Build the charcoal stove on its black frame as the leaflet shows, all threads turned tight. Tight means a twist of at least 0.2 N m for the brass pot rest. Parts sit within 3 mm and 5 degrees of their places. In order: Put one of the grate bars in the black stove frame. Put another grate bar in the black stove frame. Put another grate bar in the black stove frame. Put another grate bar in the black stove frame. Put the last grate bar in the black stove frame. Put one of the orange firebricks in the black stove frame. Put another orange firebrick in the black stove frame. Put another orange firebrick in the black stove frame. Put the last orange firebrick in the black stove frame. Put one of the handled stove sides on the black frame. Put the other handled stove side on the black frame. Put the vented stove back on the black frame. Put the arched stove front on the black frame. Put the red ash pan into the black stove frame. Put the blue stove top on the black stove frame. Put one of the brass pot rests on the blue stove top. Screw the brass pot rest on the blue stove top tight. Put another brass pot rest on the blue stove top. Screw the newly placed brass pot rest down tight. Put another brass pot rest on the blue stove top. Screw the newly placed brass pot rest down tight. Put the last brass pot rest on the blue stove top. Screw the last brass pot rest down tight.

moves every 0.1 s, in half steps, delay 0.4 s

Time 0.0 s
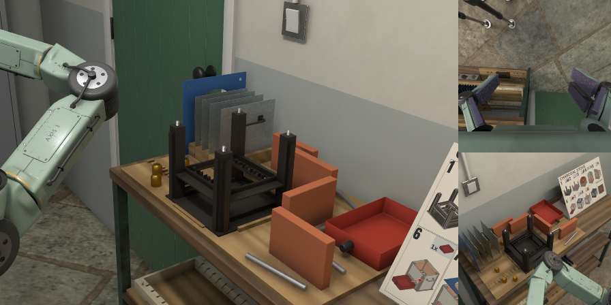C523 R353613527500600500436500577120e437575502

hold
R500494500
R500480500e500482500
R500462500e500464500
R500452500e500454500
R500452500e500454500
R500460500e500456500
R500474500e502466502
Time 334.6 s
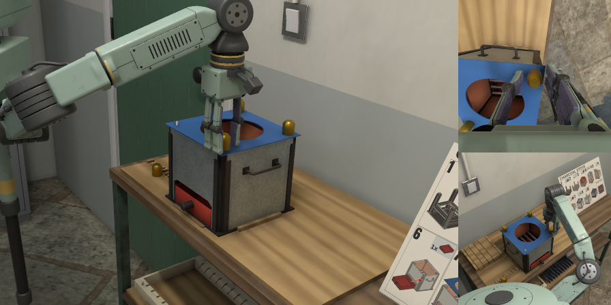C523 R502593490500600500432500426042e423568466

R500500500500388500500e502502500
R500500500500386500500e496498500
R500500500500386500500
R500500500500388500500e496496500
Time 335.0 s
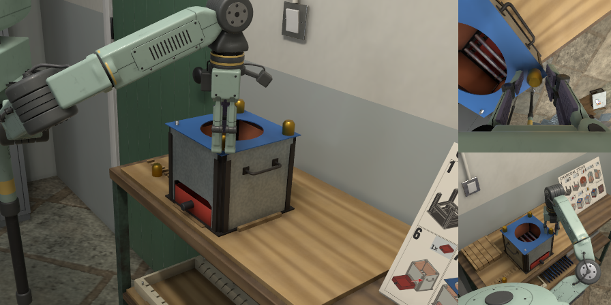C523 R502593490500600500508500400042e423568466

R502500500502386500500e498496500
R500500500500388500500
R500500500500388500500e498500500
R500500500500388500500
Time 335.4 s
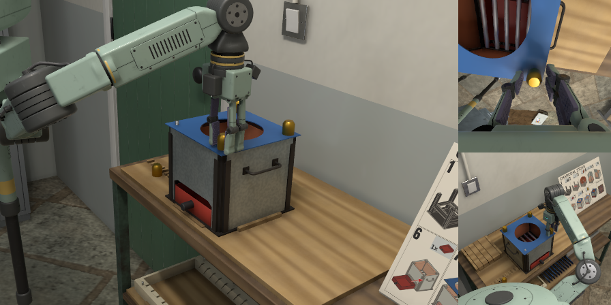C523 R501593490500600500578500437042e423568466

R498498500500388500500e498494502
R500500500500388500500e498498500
R500500498500388500500e500500500
R500500500500390500460e498496500
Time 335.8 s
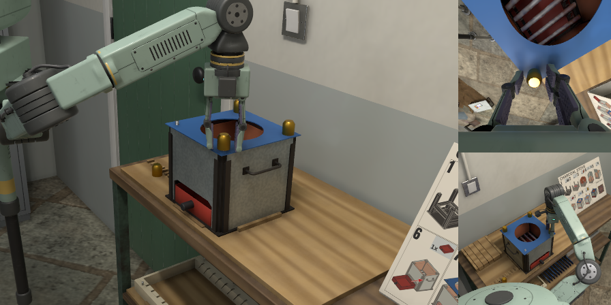C523 R502593490500600500599500514042e423568466

R500500500500388500460
R500500500500396500460
R502502500500434500462
R500500500500476500500
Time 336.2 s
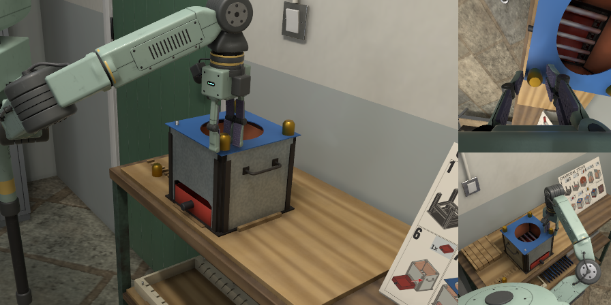C523 R501593490500600500557500582042e423568466

R500500500
hold
hold
hold
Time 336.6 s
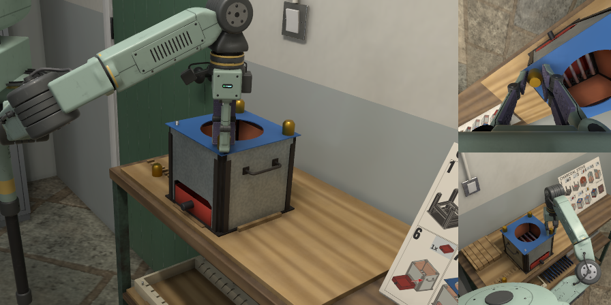C523 R502593490500600500492500600025e424571465

R500500500500546500500
R500500500500590500500e486472507
R500500500500610500500
R500500500500612500500
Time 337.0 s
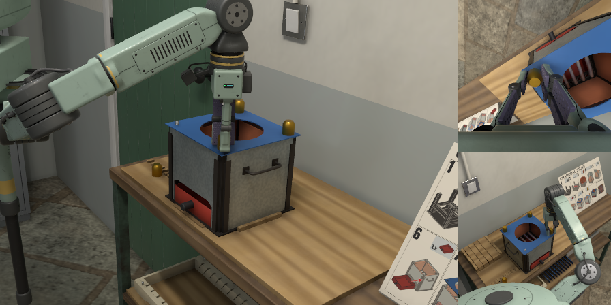C523 R502593490500600500490500600025e424571465

R500500500500612500500
R500500500500610500500
R500500500500612500500
R502500500500614500500
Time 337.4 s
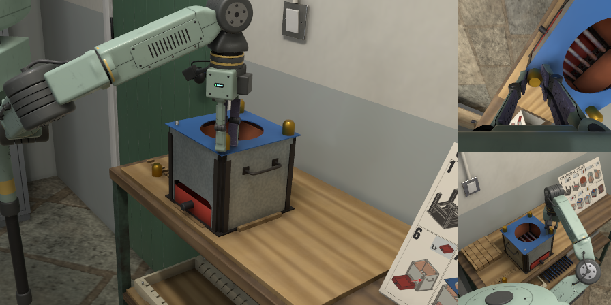C523 R502593490500600500541500591025e422566466

R502500500500612498500e494488504
R502500500500612498500e496496500
R502500500500612500500e500504498
R502500500498610498500e498500500
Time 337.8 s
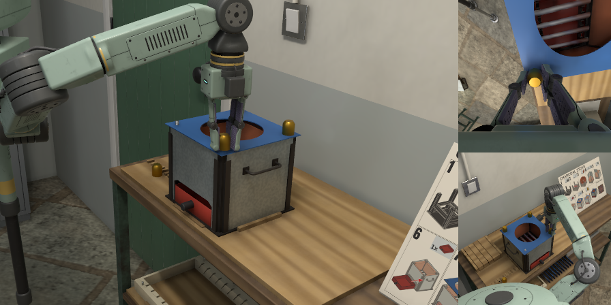C523 R501593490499600500594501533025e419561468

R502500500498612500500e500504498
R502500498500612500500e500500500
R502500498498614500500e500502498
R502500498498612500500e498498500
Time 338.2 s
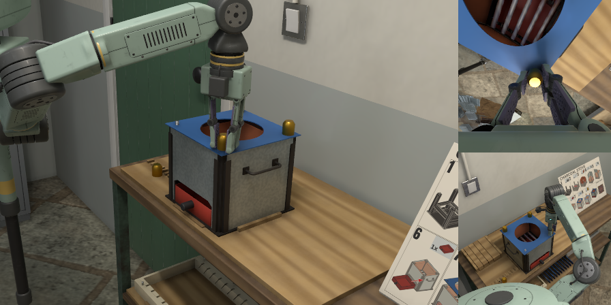C523 R501593490499600501589501454025e418559469

R502500498498612500500e500502498
R502500498498610500500
R500500498498612500500e500500502
R500500498498612500500
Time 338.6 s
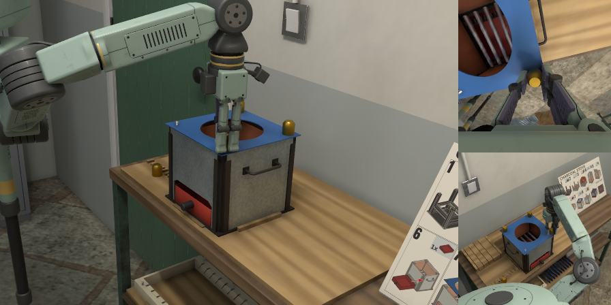C523 R501593490499600501528501404025e419560468

R500500498498610500500e504504500
R500500498498612502500
R500500498498612502500e508504499
R500500498498612502500
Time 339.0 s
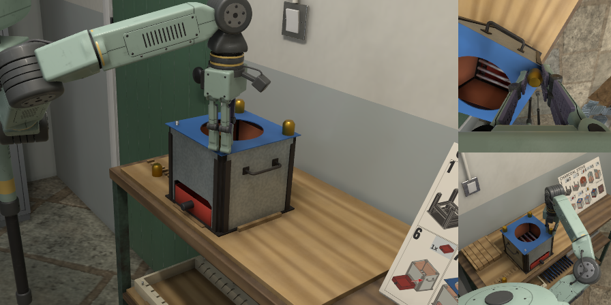C523 R502593490500600501449501414024e418559468

R500500498500612502500e504504500
R500500498500612502500e502500502
R500500498500610502500e498492504
R500500500500604502510e502496502
